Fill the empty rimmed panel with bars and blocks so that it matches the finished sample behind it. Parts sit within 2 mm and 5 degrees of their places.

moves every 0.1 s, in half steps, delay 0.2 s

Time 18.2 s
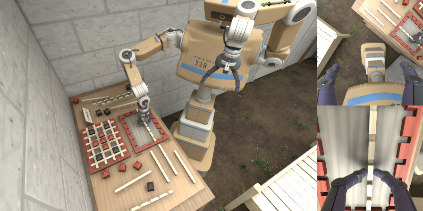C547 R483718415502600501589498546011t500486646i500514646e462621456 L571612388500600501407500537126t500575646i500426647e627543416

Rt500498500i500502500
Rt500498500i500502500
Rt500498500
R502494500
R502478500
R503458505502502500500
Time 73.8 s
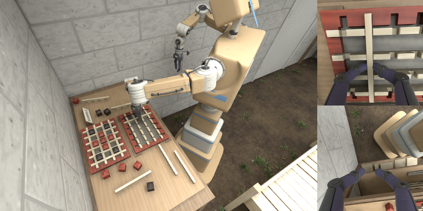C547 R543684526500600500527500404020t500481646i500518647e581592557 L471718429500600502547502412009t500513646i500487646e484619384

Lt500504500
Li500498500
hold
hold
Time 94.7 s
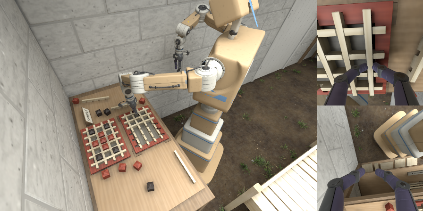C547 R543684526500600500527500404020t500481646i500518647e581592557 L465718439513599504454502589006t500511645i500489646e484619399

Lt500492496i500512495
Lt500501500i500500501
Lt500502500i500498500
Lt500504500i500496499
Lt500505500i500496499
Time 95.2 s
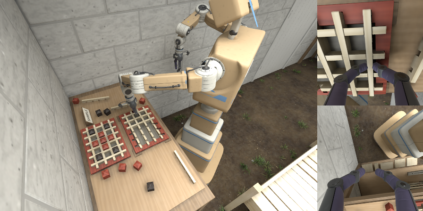C547 R543684526500600500527500404020t500481646i500518647e581592557 L465718439513599504454502589009t500513645i500487647e484619399

hold
Lt500504501
hold
hold
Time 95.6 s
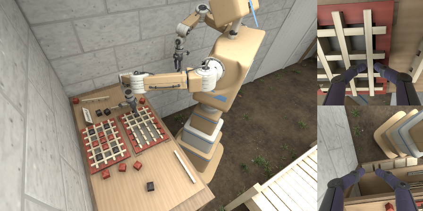C547 R543684526500600500527500404020t500481646i500518647e581592557 L465718439513599504454502589016t500516645i500483646e484619399

L502496500t500503501
L502482500
L504462499
L511448478500492500500t500500501i500499500
L519444449500482500500
L529452424500472500500e503470404
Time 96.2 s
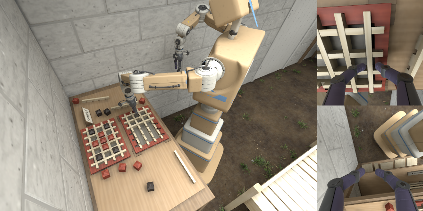C547 R543684526500600500527500404020t500481646i500518647e581592557 L465713439512599504454502589019t500519646i500483646e483615395

L537468406500466500500i500499501e514476390
L541482396500464498500e525488387
L543492399500464498500
L544496401500462498500
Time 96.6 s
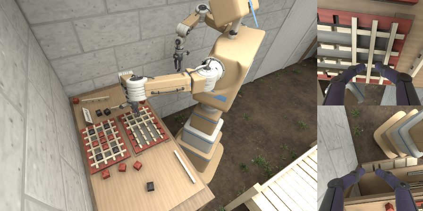C547 R543684525500600500527500404020t500481646i500518647e581592557 L471705421510599507435501576020t500519647i500482646e486610371

L548498404500462498500
L551498407500462500500
L555498408500462500500
L560498413500464498500
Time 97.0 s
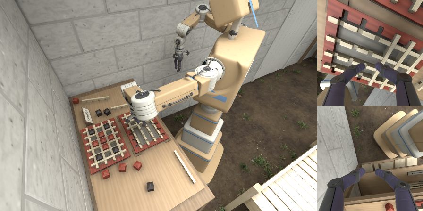C547 R543684526500600500527500404020t500481646i500518647e581592557 L480705400508599510416501555020t500519647i500482647e498610348

L563498418500464498500
L566498422500464500500
L572498424500462500500
L575496430500462500500e599488448
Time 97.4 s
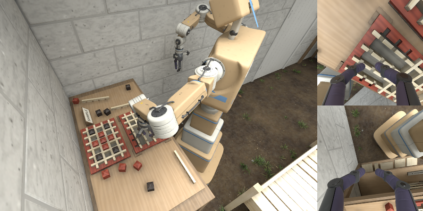C547 R543684526500600500527500404020t500481646i500518647e581592557 L492705381505599513404501530020t500519647i500482647e517609330

L578496433500462500500e610490455
L584498436500462500500e614490468
L587498441500464500500e620482477
L590498444500464500500
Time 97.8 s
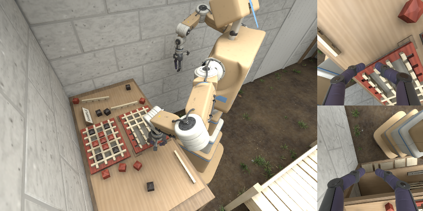C547 R543684526500600500527500404020t500481646i500518647e581592557 L508705365500599514400500501020t500519647i500482647e541606320

L592498446500464500500
L593502449500462500500e612468512
L590504452500464500500e588456519
L576508459500470500500e555454518
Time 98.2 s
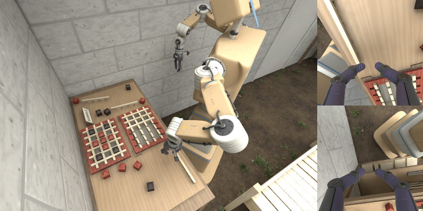C547 R543684526500600500527500404020t500481646i500518647e581592557 L527705353497599514403500474020t500519647i500482647e567600320

L558512470500478500500e530470513
L535510481500488500500e513488507
L518504492e503496503
hold
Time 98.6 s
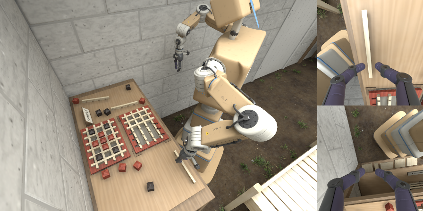C547 R543684526500600500527500404020t500481646i500518647e580592557 L541707345494599513411500455020t500519647i500482647e576593323

hold
L502500500
L500510500e483506494
L498522500500500502500e472508490
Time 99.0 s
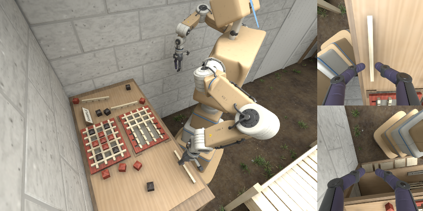C547 R543684526500600500527500404020t500481646i500518647e581592557 L542708344494599513411500455020t500519647i500482647e576593323

L498534500e464520488
L498542502e464530488
L500536500e473532492
L502526500
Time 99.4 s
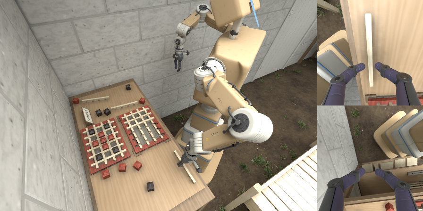C547 R543684525500600500527500404020t500481646i500518647e580592557 L541715344493599513411500454020t500519647i500482647e569597321

L504516501
L504508501
hold
hold
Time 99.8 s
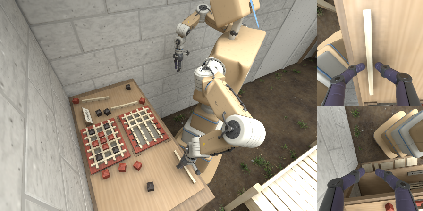C547 R543684526500600500527500404020t500481646i500518647e581592557 L541720344493599513411500455020t500519647i500482647e568601320

hold
Lt500494500i500506500
hold
Lt500494500i500506500
Lt500494499i500506499
Lt500498499i500503499
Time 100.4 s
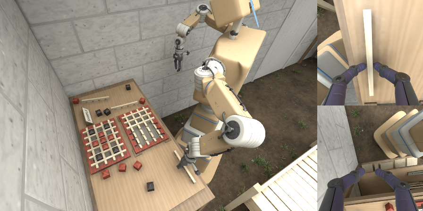C547 R543684526500600500527500404020t500481646i500518647e581592557 L541720344493599513411500455011t500514647i500486647e568601320

Lt500491496i500513494
Lt500485492i500523488
Lt500480490i500529484
L500486502i500528485
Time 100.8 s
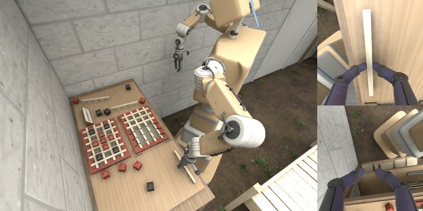C547 R543684526500600500527500404020t500481646i500518647e581592557 L541720344493599513411500455007t500512646i500488647e568601320

L497464503500502500500t500482491
L486446509500510500500
L468436515500520500500
L452440524500526500500
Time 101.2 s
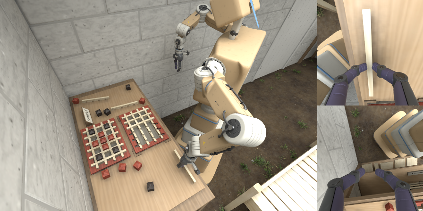C547 R543684525500600500527500404020t500481646i500518647e581592557 L540715345494599513410500456006t500511646i500488646e566595320

L442452532500534500500
L435468535500538500500e434496500
L437484535500536500500
L437492537500538500500
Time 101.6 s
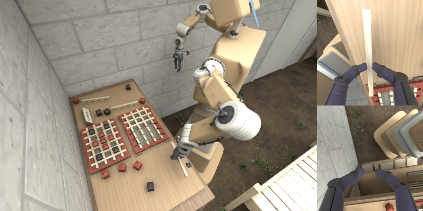C547 R543684526500600500527500404020t500481646i500518647e581592557 L529704350497599513403500476006t500511646i500488646e554589321

L440496538500536500500
L442496542500538500500
L443496545500538500500
L447496546500536500500
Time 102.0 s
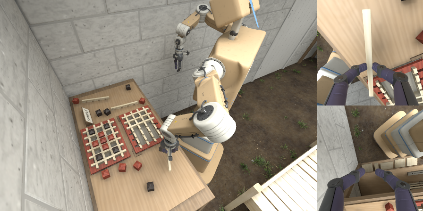C547 R543684525500600500527500404020t500481646i500518647e581592557 L515703359501599514400501504006t500511646i500488646e538593322

L450498548500536500500
L452498551500538502500
L453496555500538502500
L457496558498536500500
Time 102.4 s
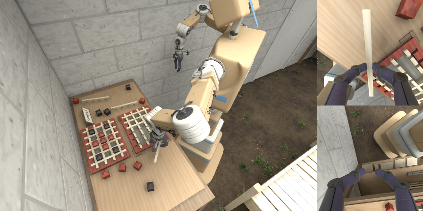C547 R543684526500600500527500404020t500481646i500518647e581592557 L503703369505599513405501532006t500511646i500488646e524600327

L460498561498538500500
L462498561500538500500
L463496566500536500500
L465498568498536500500
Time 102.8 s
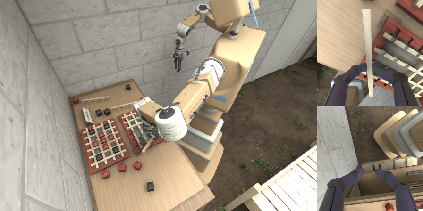C547 R543684526500600500527500404020t500481646i500518647e581592557 L494703381509599511418501557006t500511646i500488646e510609335

L467502568498538502500e438530568
L471508565500536502500
L474514564500534500500
L480522553500528500500e459518567
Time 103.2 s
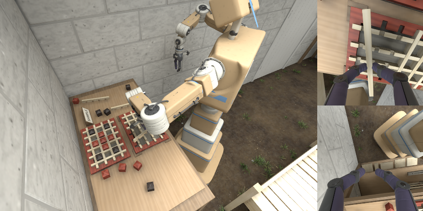C547 R543684526500600500527500404020t500481646i500518647e581592557 L486704396512599507437502577006t500511646i500488646e498616349

L483528541500522502500e470512555
L491522525500512502500
L500510510
hold
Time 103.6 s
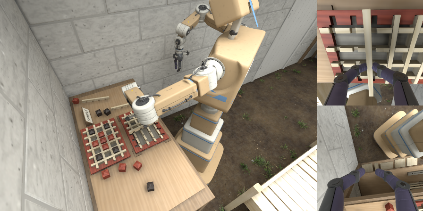C547 R543684526500600500527500404020t500481646i500518647e581592557 L481710407513599504453503588006t500511646i500488646e492619360

hold
hold
L502498500
L504502501502502500500
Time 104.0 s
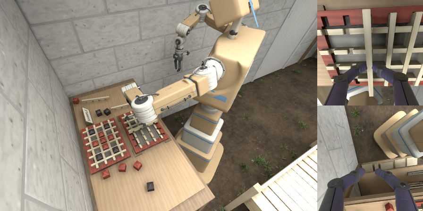C547 R543684525500600500527500404020t500481646i500518647e581592557 L481710407513599504453502588006t500511646i500488646e492619360

L504506501
L504506501
L502508500
L502508500
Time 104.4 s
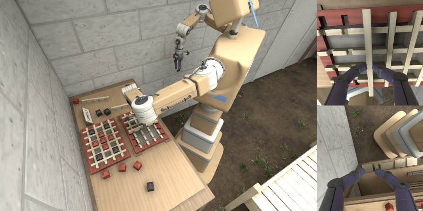C547 R543684526500600500527500404020t500481646i500518647e581592557 L481712407513599505454501589006t500511646i500488646e492620360

L504508501
L504508501
L502508500
L502508500
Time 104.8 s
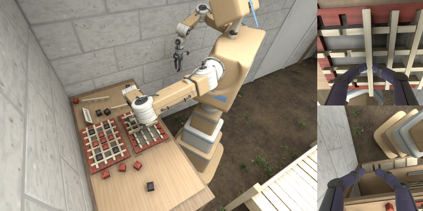C547 R543684526500600500527500404020t500481646i500518647e581592557 L481715407513599505454502589006t500511646i500488646e492621360

L504508501
L504508499
L502510500
L502506500
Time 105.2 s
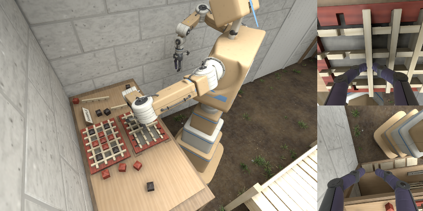C547 R543684526500600500527500404020t500481646i500518647e581592557 L481717407513599505454502589006t500511646i500488646e492622361

hold
hold
Lt500486494i500521490
Lt500495498i500508497
Lt500501500i500499500
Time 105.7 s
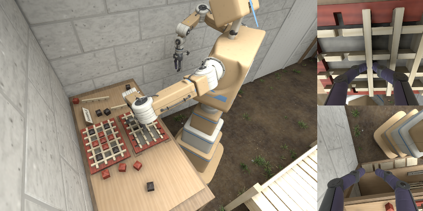C547 R543684526500600500527500404020t500481646i500518647e581592557 L481718407513599505454501589006t500511646i500488646e492623361

Lt500503500i500497500
Lt500505500i500495500
Lt500518500i500483500
Lt500517500
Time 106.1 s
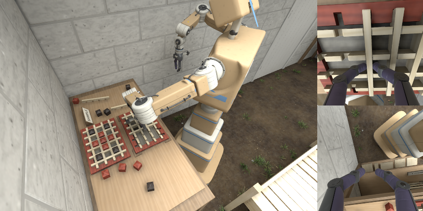C547 R543684526500600500527500404020t500481646i500518647e581592557 L481718407513599505454501589012t500514646i500485646e492623361

Li500488500
Lt500504500
hold
hold
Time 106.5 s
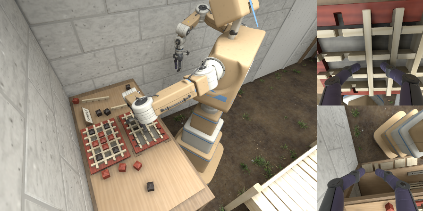C547 R543684526500600500527500404020t500481646i500518647e581592557 L481718407513599505454501589044t500531646i500470647e492623361

hold
L504492501
L504474501
L503454495500498502500
L508444473500488502500
L514444446500478502500
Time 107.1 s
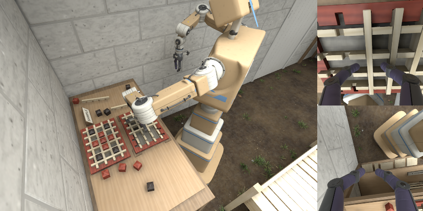C547 R543684526500600500527500404020t500481646i500518647e581592557 L481715407513599505454501589044t500531646i500470647e492621359

L517458424500470502500
L517472412498466502500
L518486408498462502500
L518494408497462503500
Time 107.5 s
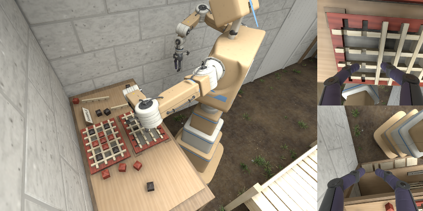C547 R543684525500600500527500404020t500481646i500518647e581592557 L483705394510599507439501579044t500531646i500470647e501614345

L519498412497464503500
L519496412495464503500
L518496408496462501500
L518498408498464502500
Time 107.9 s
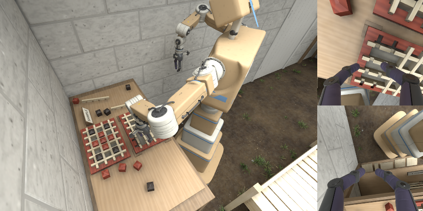C547 R543684526500600500527500404020t500481646i500518647e581592557 L486704374506600507419500559044t500531646i500470647e513607333

L518498408497464503500e556480469
L518498410495464503500e548484478
L517496412496464501500e543480481
L518496408496462501500e536482487
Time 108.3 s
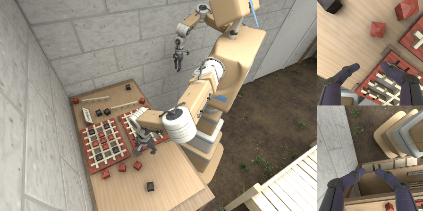C547 R543684525500600500527500404020t500481646i500518647e581592557 L489705355502600506406500535044t500531646i500470647e525602326

L518498410496462501500e533486489
L519500412496464501500
L516500418496466501500
L515504423496468501500
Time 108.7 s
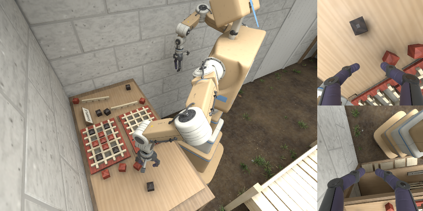C547 R543684525500600500527500404020t500481646i500518647e581592557 L492705335501600503400500507044t500531646i500470647e533598323

L514508437496476501500
L510510453496482501500
L508506475498490502500
L504500493
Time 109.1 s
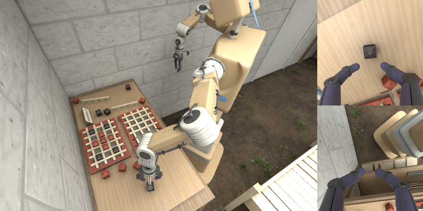C547 R543684525500600500527500404020t500481646i500518647e581592557 L495707319500600501401500486044t500531646i500470647e535598322

hold
hold
hold
hold
L502508502500498498500
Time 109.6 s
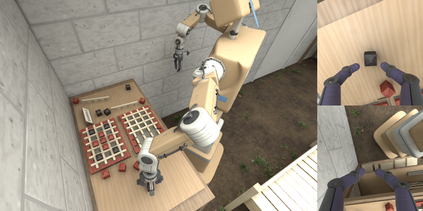C547 R543684526500600500527500404020t500481646i500518647e581592557 L495707317499600500401499483044t500531646i500470647e535598322

L501518504
L499526504
L502528502
L502526500
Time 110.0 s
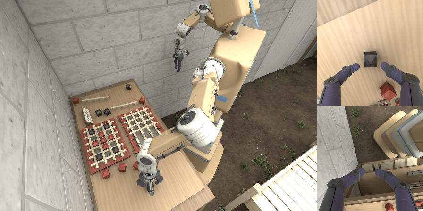C547 R543684526500600500527500404020t500481646i500518647e581592557 L495711317500600501402500483044t500531646i500470647e532600323

L502520500
L504510501
L502502500
hold
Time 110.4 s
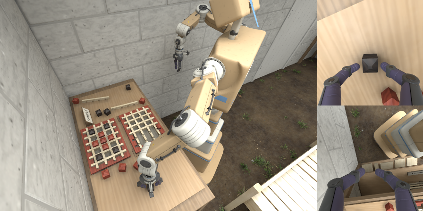C547 R543684525500600500527500404020t500481646i500518647e581592557 L495716317500600501402500483044t500531646i500470647e529602324

L502498500
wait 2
Lt500495500i500505500
hold
Lt500495500i500505500
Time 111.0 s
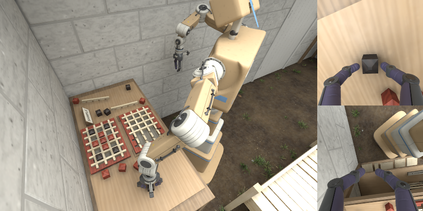C547 R543684526500600500527500404020t500481646i500518647e581592557 L495717317500600500402500483043t500530646i500470647e529602324

Lt500495500i500505500
Lt500495500i500505500
Lt500497500i500505500
Lt500493498i500510497
